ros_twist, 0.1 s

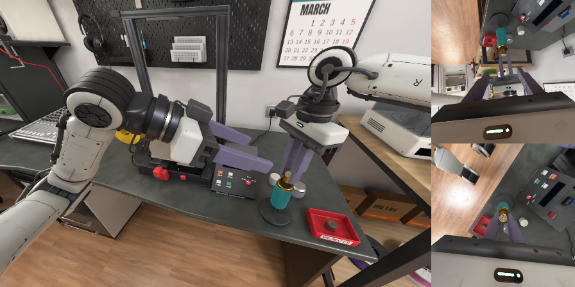R 476 -113 913, 0 0 -100, 89 45 0, 23. L 411 -2 1020, 40 -78 -48, 89 45 0, 80. Base. Camera 157 20 1201, 81 19 -55, 22 -97 0

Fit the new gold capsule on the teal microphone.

right_twist: {linear: {x: 0.001, y: -0.002, z: -0.031}, angular: {x: 0.00, y: 0.00, z: 0.04}}
right_gripper: {position: 0.012}
left_twist: {linear: {x: 0.000, y: 0.000, z: 0.000}, angular: {x: 0.00, y: 0.00, z: 0.00}}
left_gripper: {position: 0.080}
cmd_vel: {linear: {x: 0.000, y: 0.000}, angular: {z: 0.00}}
